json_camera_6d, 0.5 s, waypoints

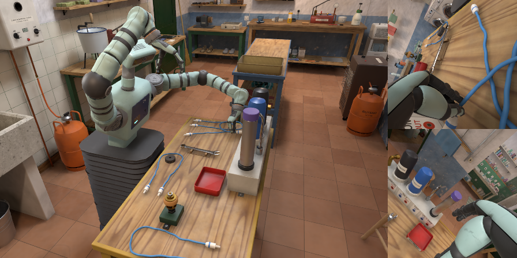R -93 -232 1029, 2 86 51, 95 14 -27, 81, tips 13 -10 103, 18 89 104, 3 90 105. L 222 12 1492, 19 92 35, 69 -38 62, 0, tips 12 -31 106, 21 -45 106, 5 -43 106. Base. Camera 1662, -2 -86 -50
{"right": {"position": [-0.093, -0.232, 1.029], "rotation": [0.303, -0.486, 0.820, 0.953, 0.139, -0.270], "gripper": 0.081, "thumb": [0.013, -0.010, 0.103], "index": [0.018, 0.089, 0.104], "middle": [0.003, 0.090, 0.105]}, "left": {"position": [0.222, 0.012, 1.492], "rotation": [-0.701, -0.116, 0.703, 0.686, -0.379, 0.621], "gripper": 0.000, "thumb": [0.012, -0.031, 0.106], "index": [0.021, -0.045, 0.106], "middle": [0.005, -0.043, 0.106]}, "base": [0.000, 0.000, 0.000]}

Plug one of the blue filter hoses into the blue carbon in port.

{"right": {"position": [-0.093, -0.232, 1.029], "rotation": [0.304, -0.486, 0.819, 0.953, 0.138, -0.271], "gripper": 0.081, "thumb": [0.013, -0.010, 0.103], "index": [0.018, 0.089, 0.104], "middle": [0.003, 0.090, 0.105]}, "left": {"position": [0.237, 0.006, 1.482], "rotation": [-0.701, -0.114, 0.704, 0.686, -0.380, 0.621], "gripper": 0.000, "thumb": [0.020, -0.076, 0.076], "index": [0.014, -0.022, 0.094], "middle": [0.002, -0.021, 0.091]}, "base": [0.000, 0.000, 0.000]}
